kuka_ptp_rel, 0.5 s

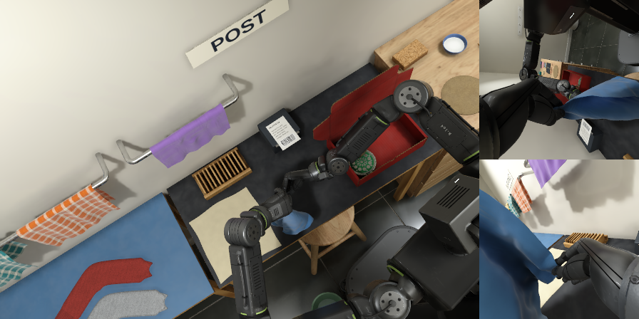R joints 100 12 -126 99 147 22 31, 486 172 148, -23 88 -42, 97 26 0, 0, tips 13 40 104, 20 45 107, 2 38 105, -11 38 102, -24 40 92. L joints 102 72 -75 109 135 -76 -90, 441 219 340, 50 -29 -82, 50 87 0, 0, tips 11 -39 102, 15 -46 106, 3 -43 104, -10 -39 103, -23 -41 92. Torso joints 660. Base. Camera 138 340 1502, 38 -10 -92, -67 -72 -19

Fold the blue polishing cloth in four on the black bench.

R: PTP_REL {A1 4.34, A2 1.51, A3 -1.40, A4 0.28, A5 -1.07, A6 -7.02, A7 -0.83}
L: PTP_REL {A1 -0.78, A2 -0.63, A3 -0.48, A4 -2.04, A5 0.96, A6 0.73, A7 2.44}
